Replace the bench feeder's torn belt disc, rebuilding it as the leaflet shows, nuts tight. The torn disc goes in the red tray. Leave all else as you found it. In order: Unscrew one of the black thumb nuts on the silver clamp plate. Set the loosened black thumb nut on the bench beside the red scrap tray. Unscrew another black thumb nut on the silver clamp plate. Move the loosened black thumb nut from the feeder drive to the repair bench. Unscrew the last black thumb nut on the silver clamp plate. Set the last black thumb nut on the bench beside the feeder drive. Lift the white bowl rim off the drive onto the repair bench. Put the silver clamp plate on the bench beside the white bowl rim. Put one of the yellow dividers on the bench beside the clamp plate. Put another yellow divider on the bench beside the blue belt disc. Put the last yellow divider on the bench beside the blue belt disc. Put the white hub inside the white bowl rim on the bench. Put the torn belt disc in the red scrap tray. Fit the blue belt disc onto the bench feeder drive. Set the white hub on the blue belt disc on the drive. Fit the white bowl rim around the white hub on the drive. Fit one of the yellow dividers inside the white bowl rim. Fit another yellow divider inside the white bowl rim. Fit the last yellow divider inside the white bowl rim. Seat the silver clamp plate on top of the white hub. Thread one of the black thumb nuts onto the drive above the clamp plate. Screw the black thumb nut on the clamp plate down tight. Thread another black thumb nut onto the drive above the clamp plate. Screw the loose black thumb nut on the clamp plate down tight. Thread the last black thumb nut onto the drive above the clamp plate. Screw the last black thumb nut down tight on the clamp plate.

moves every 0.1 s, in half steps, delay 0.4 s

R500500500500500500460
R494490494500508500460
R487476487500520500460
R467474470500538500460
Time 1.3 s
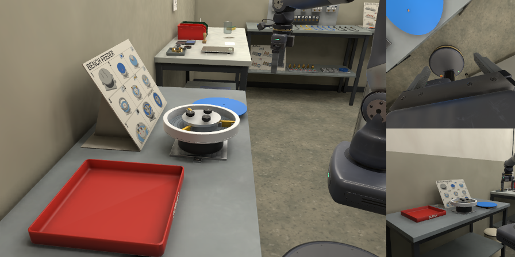C525 R582580541500600501542499591110e630495475

R444484449500558500460
R425492434500570500460
R416498426498572500461
R412504424498574500500
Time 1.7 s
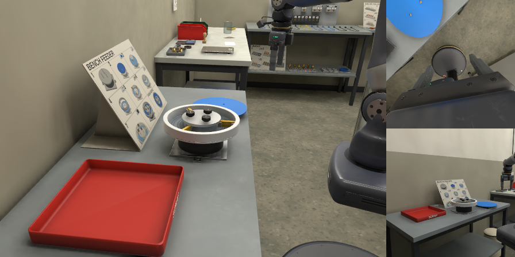C525 R580577539501600501551499586086e630495474

R410508421500576500500
R412510422500576502500
R412512424498576502500
R412514424498576502500
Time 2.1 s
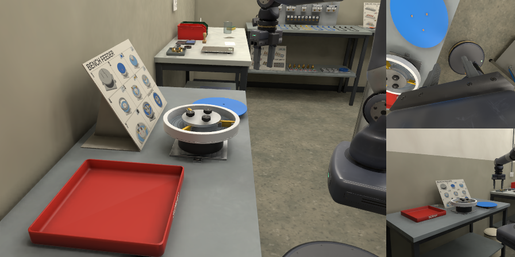C525 R563575525501600500587499550050e627495472

R412516424500578500500
R412516424500580500500
R412518424500582502500
R412520426500584502500
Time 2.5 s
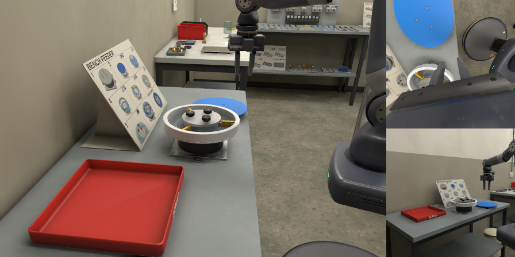C525 R543578508501600500600499496033e618497471

R414522426500584502500
R417526430500584500500
R421530432500584500500
R439536447500570502500
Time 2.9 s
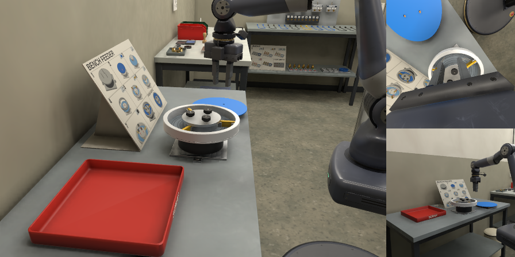C525 R524582491501600501580500440033e605502469

R462538466500550502500
R483528485498530502500
R496512496498512502500
hold
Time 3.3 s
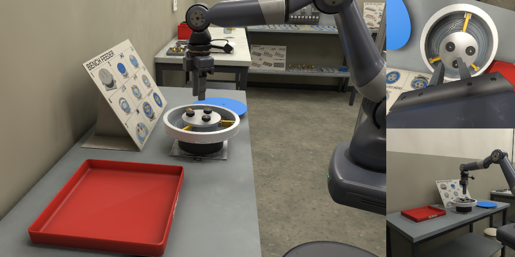C525 R506588476501600501530500405033e590510466

hold
R502498502
hold
hold
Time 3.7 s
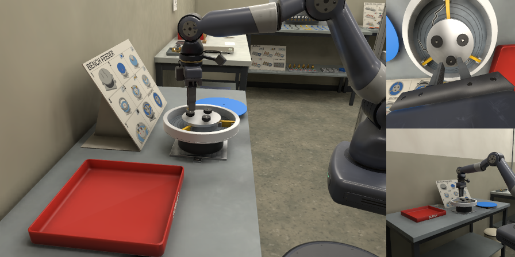C525 R502593473500600500512500401033e584514464

R504496502
hold
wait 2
R498508500502500500500
R496518500
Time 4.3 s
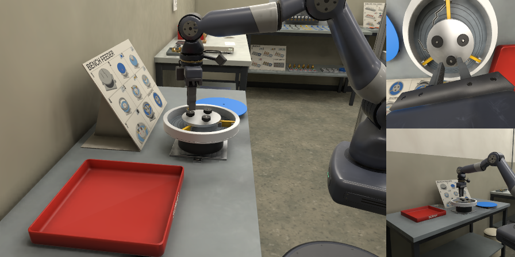C525 R502593473500600500512500401033e585514464

R498522500
R500518500
R502512500
R502508500
hold
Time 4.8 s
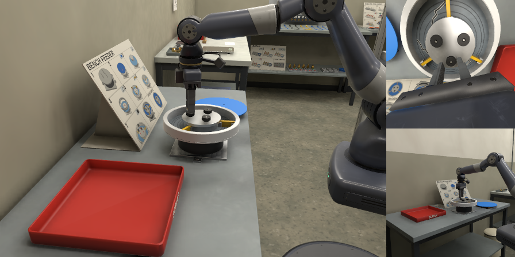C525 R501595473500600501512501401033e584515464

hold
hold
R504500500500500500467
hold
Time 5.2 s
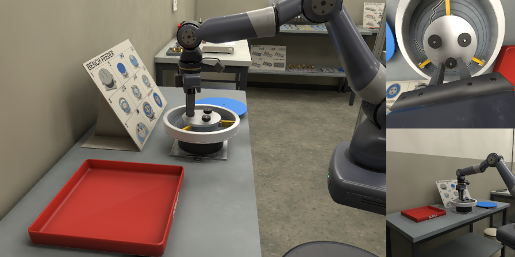C525 R501598473500600501512501401033e583516464

hold
hold
hold
hold
R502498502500474500500
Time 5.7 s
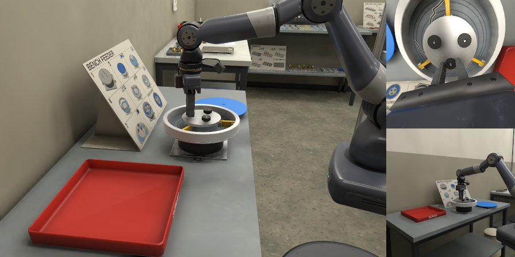C525 R501598473500600501512501401025e583516464

R502498502500426500500
R502498502500392500500
R502498502500380502500
R502498502498378500500
R502498502498378500500
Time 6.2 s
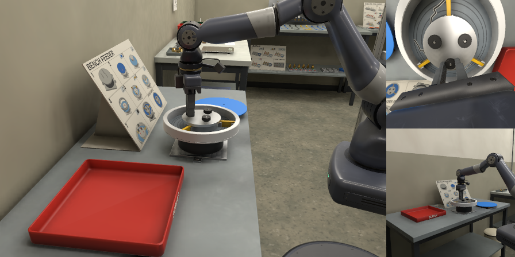C525 R501598473501600501519501402024e583516464

R502498502500380500500
R502498502500380500500
R502498502500380500500
R500498502498380500500
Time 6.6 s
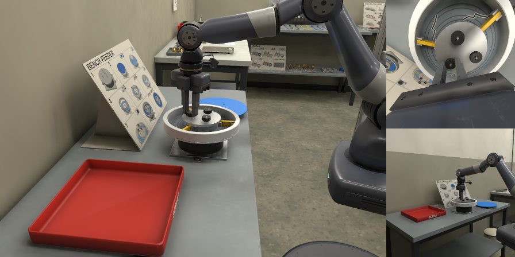C525 R501598473500600501586500450024e583515464

R500498502498380500500
R500498502500380500500
R500498502500380502500
R500498502500382502500
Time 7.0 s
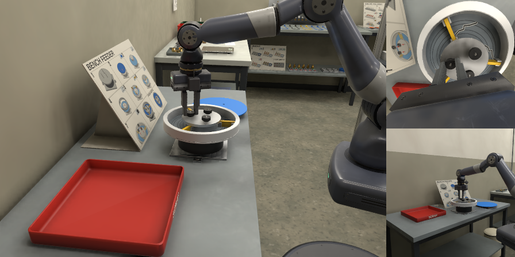C525 R501598473500600501593500536024e583515464

R500498502500380502500
R500498502498380502500
R500498502498380502500
R500498502498380502500
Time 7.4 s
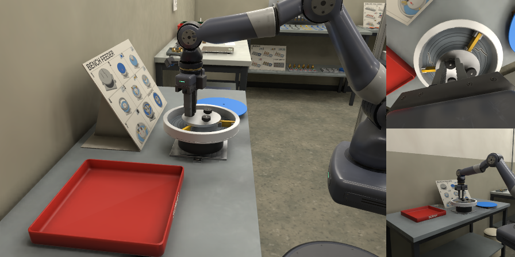C525 R501598473501600500530500595024e583516464

R500498502500380500500
R500498502500380500500
R500498502498380500500
R502498502498380500500
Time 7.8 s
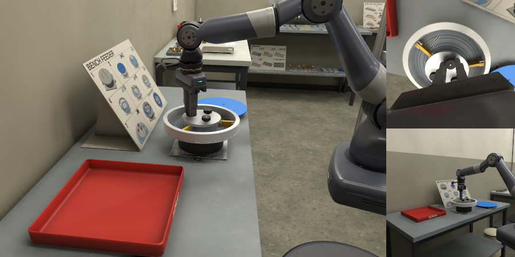C525 R501598473501600500454500589024e583516464

R502498502498382500500
R502498502500380500500
R502498502500380500500
R502498502500380500500
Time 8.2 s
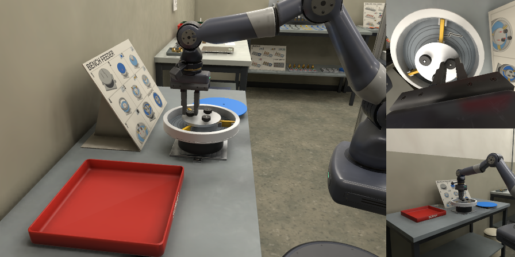C525 R501598473501600501400501508024e583516464

R502498502500406500500
R502498502500454500500
hold
hold
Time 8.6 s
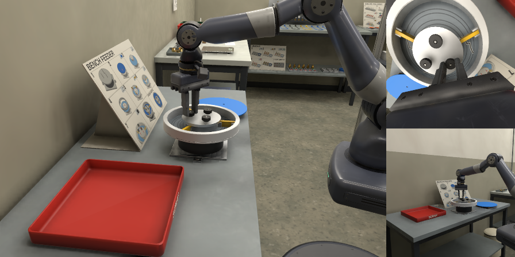C525 R501598473501600501431501428024e583516464

R502498502500550500514
R502498502500600500507
R502500502500620500500
R502498500500620500500
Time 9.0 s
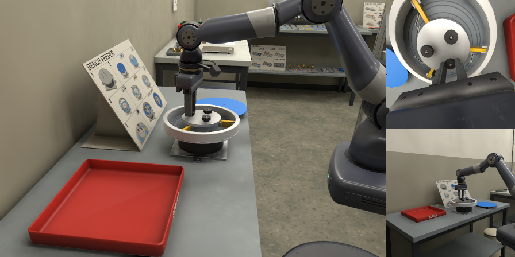C525 R501598473501600501468501405024e583516464

R502498500500620500500
R502498500502622500500
R502498500502620500500
R502498500500620500500
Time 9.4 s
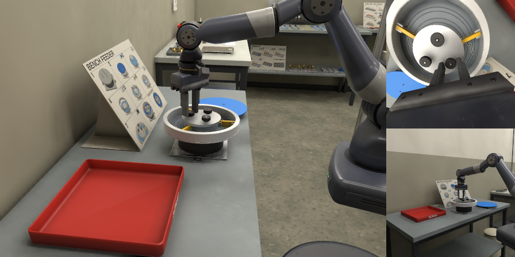C525 R501598473501600501428501430031e582516464

R504498500500620500500
R504498502500620500500
R502498500500620500500
R502498500500618500500
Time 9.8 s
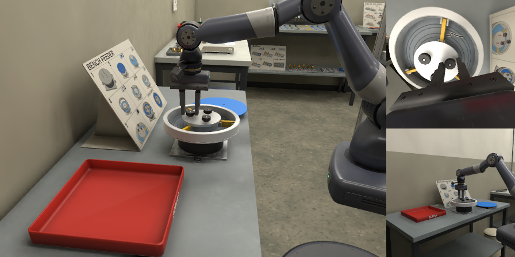C525 R501598473501600501403500524031e582516464

R502498500500620500500
R502498502500620500500
R502500502500620500500
R504500500500620500500
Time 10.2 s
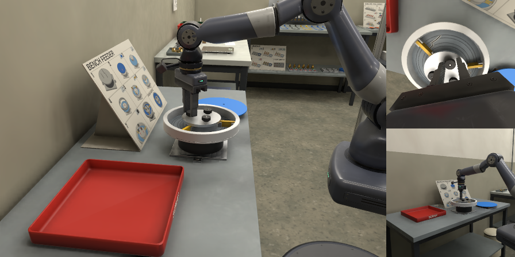C525 R501598473500600500458500591031e583516464

R504498500500620500500
R502496500502618500500
R502498502502620500500
R502500500500620500500
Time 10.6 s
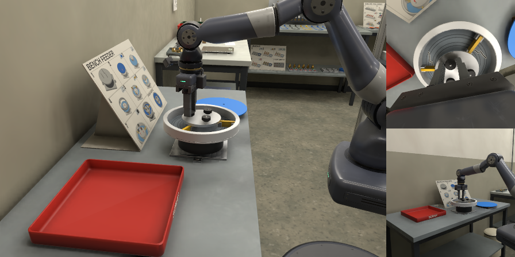C525 R501598473500600500544500590031e583516465

R502498500500620500500
R502498500500620500500
R504498500500620502500
R504498502500620502500
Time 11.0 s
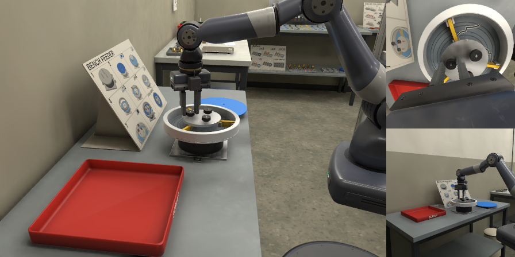C525 R501598473500600501598500521031e583515464

R502498502500620500500
R502498500500612500500
R502498500500570500500
R502498500500526500500
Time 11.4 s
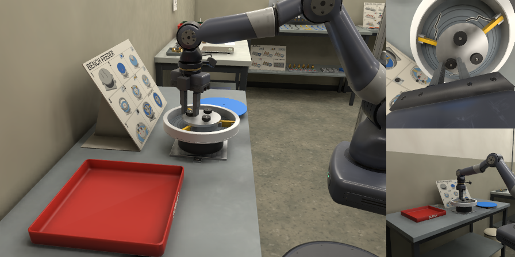C525 R501598473500600501578500437031e583515464

hold
hold
hold
hold
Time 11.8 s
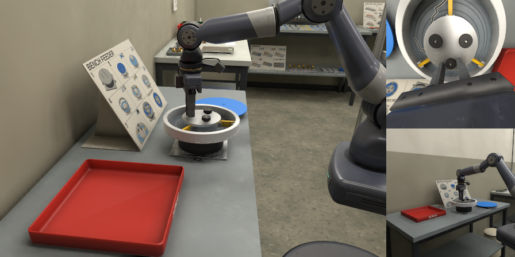C525 R501598473500600501514501401031e583515464

R504498502500450500469
R504498502500400500500
R502498502500382500500
R502498502500380500500
R502498504500378500500
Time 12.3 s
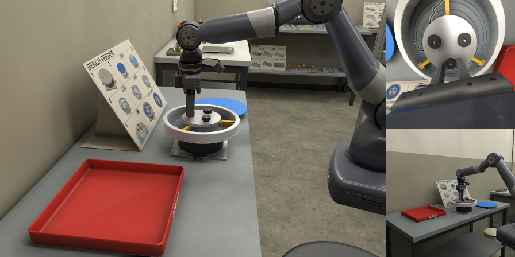C525 R501598473500600501512500401031e583516464

R502498504500380500500
R502498504498380500500
R502498504498380500500
R502498504500378500500
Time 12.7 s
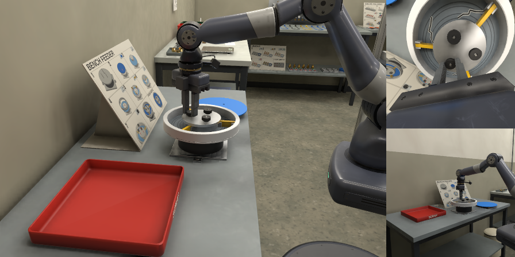C525 R501598473500600501580500440025e583516464

R500498504500380500500
R500498504500378500500
R500498504500378500500
R500498504500378502500
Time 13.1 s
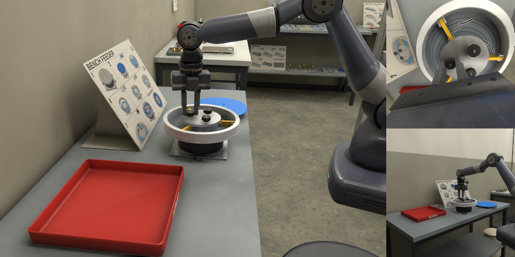C525 R501598473500600500597500525025e583515464

R500498502498380502500
R500498502498380500500
R500498502498380500500
R500498502498380500500
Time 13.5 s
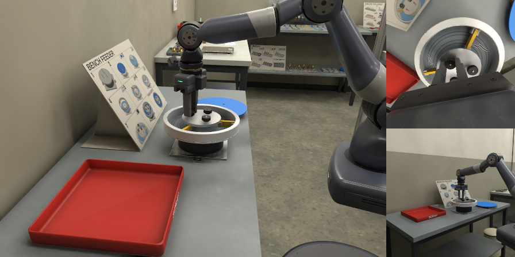C525 R501598473500600501541499591025e583515464

R500498502498378502500
R500498502498378500500
R500498502498380500500
R500498500498380500500
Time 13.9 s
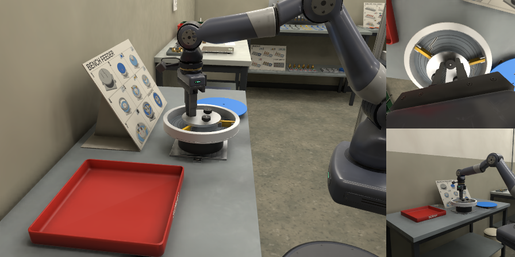C525 R501598473501600501455500589025e583516464

R500498500498380500500
R502498500498378500500
R502498500500380500500
R502498502500382500500
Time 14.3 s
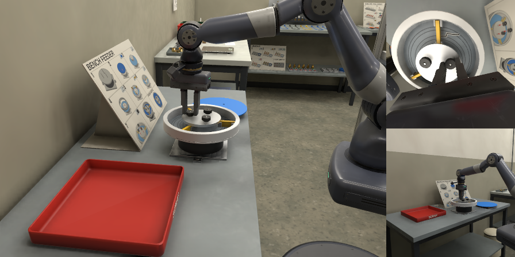C525 R501598473500600501402500519025e583515464

R502498502500390500500
R502498502500428500500
hold
R502500502500496500500
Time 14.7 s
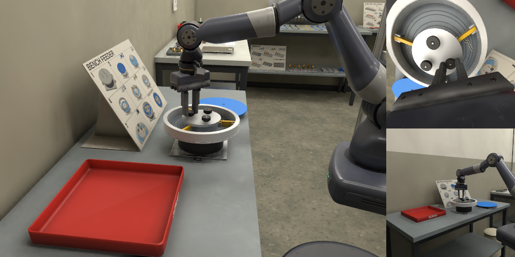C525 R501598473500600501424501435025e583516464

hold
R502500502500508500515
R502500502500550500506
R502498502500594500500
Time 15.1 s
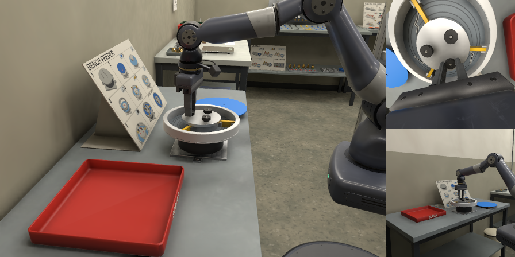C525 R501598473500600501468501405025e583516464

R504498500500616500500
R504498500500620500500
R502498500500620500500
R502498500500618500500
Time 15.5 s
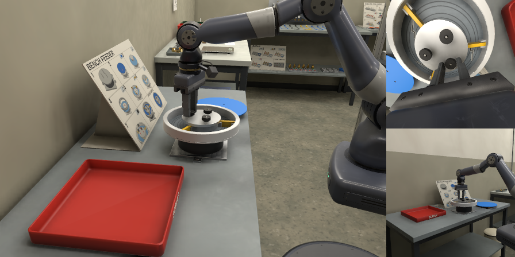C525 R501598473500600501445501417031e583516464

R502498500500620500500
R502498500500620500500
R502498500500620500500
R504498500500620500500
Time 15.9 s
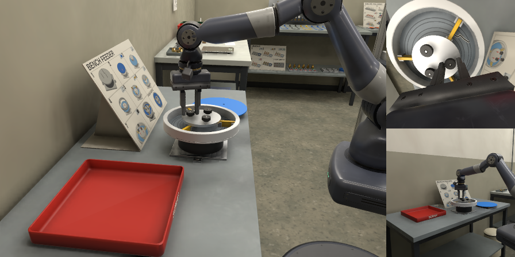C525 R501598473500600500400500490031e583516464

R504498502500620500500
R502498502500620500500
R502498500500620500500
R502498500500620500500
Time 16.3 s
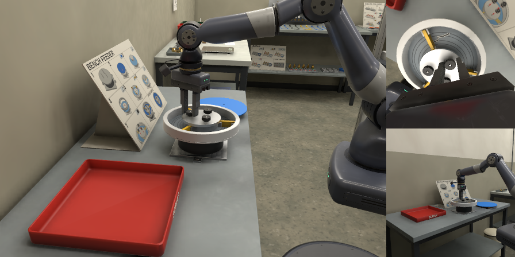C525 R501598473500600500422500563031e583516464

R502498500500620500500
R502498502500622500500
R502498500500618500500
R504498500500618500500
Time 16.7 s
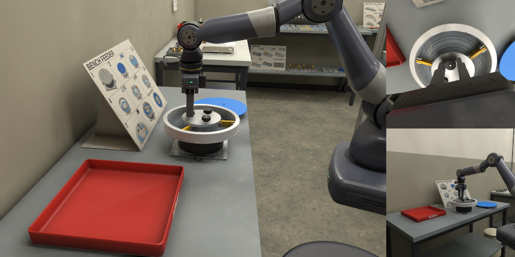C525 R501598473500600500512500599031e583515464

R504498500500620500500
R502498502500620500500
R502498502500620500500
R502500500500620500500
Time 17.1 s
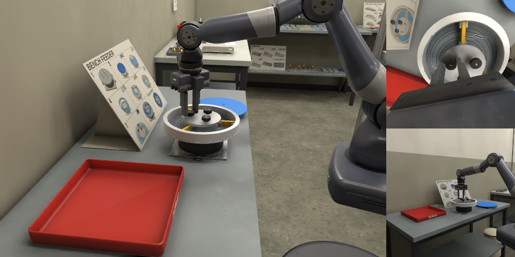C525 R501598473500600501585500552031e583515464

R502498500500620500500
R502498500500620500500
R502498502502620500500
R504498502502612500500
